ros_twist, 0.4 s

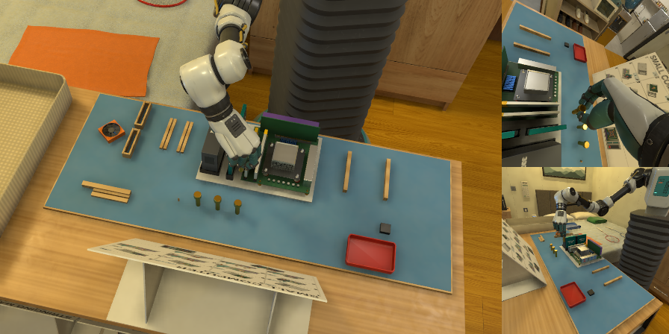R 560 -383 155, -3 0 -100, 76 65 -3, 11, tips 15 33 124, 23 61 125, 7 58 125, -10 42 59, -22 40 53. Base. Camera 1211 -505 1113, -54 12 -83, 15 99 5

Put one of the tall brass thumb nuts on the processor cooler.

twist: {linear: {x: -0.002, y: 0.097, z: 0.010}, angular: {x: 0.01, y: 0.02, z: 0.68}}
gripper: {position: 0.000}
thumb: {thumb_x: 0.000, thumb_y: 0.000, thumb_z: 0.000}
index: {index_x: 0.000, index_y: 0.000, index_z: 0.000}
middle: {middle_x: 0.000, middle_y: 0.000, middle_z: 0.000}
ring: {ring_x: 0.000, ring_y: 0.000, ring_z: 0.000}
little: {little_x: 0.000, little_y: 0.000, little_z: 0.000}
cmd_vel: {linear: {x: 0.000, y: 0.000}, angular: {z: 0.000}}
